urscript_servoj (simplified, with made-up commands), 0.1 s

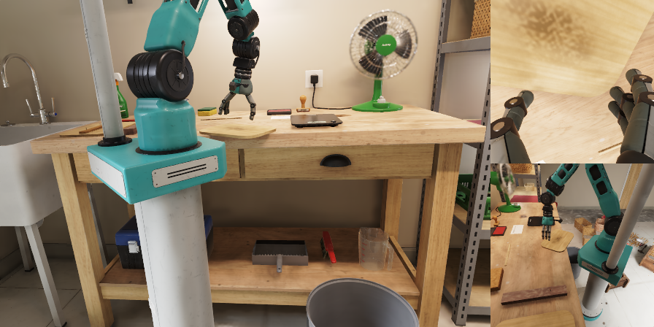R joints -18 29 122 -13 30 -100, 378 181 932, -8 18 -98, -55 81 20, 82, tips 0 -50 123, 19 61 123, 0 47 123, -19 47 123. Camera -310 -737 1077, 59 76 -28, 78 -62 -5
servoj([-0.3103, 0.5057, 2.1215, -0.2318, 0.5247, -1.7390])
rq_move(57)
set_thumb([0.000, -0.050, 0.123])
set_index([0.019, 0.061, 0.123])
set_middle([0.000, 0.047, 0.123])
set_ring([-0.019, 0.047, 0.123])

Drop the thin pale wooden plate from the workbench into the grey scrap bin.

servoj([-0.1007, 0.4997, 2.1611, -0.4066, 0.5446, -1.8071])
rq_move(94)
set_thumb([0.000, -0.045, 0.122])
set_middle([0.000, 0.035, 0.123])
set_ring([-0.019, 0.036, 0.123])
